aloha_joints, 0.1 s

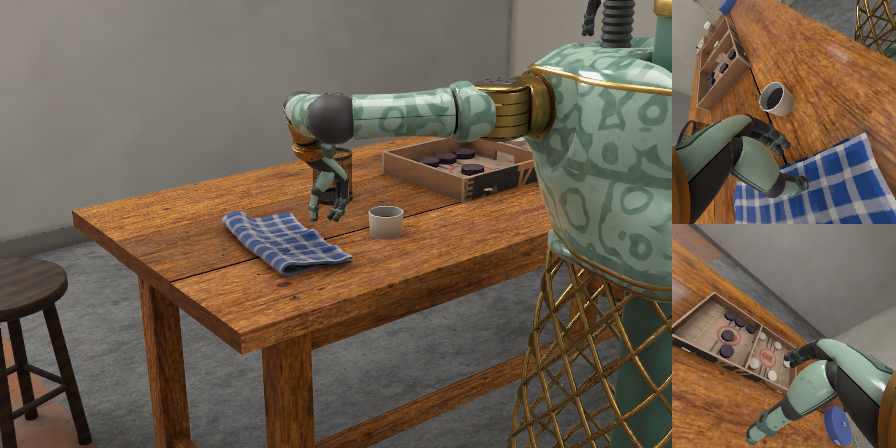R joints 154 64 68 108 98 93 -130, 370 -260 325, -1 0 -100, 99 -17 -1, 81, tips 13 -10 103, 18 89 104, 3 90 105. L joints 89 73 83 91 -74 -67 -56, 382 313 64, -5 26 -96, -36 89 26, 39, tips 13 -13 105, 17 -65 105, 3 -65 105. Torso joints 577. Camera -924 923 580, 84 -41 -35, -44 -90 -2
[1.555, 1.276, 1.449, 1.580, -1.290, -1.167, -0.983, 0.49, 0.013, -0.013, 0.105, 0.017, -0.065, 0.105, 0.003, -0.065, 0.105, 2.690, 1.109, 1.180, 1.888, 1.707, 1.619, -2.267, 1.00, 0.013, -0.010, 0.103, 0.018, 0.089, 0.104, 0.003, 0.090, 0.105, 0.577]

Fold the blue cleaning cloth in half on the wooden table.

[1.554, 1.236, 1.443, 1.494, -1.288, -1.092, -0.888, 0.49, 0.013, -0.012, 0.104, 0.017, -0.066, 0.106, 0.003, -0.065, 0.105, 2.692, 1.111, 1.180, 1.891, 1.707, 1.620, -2.266, 1.00, 0.013, -0.010, 0.103, 0.018, 0.089, 0.104, 0.003, 0.090, 0.105, 0.577]
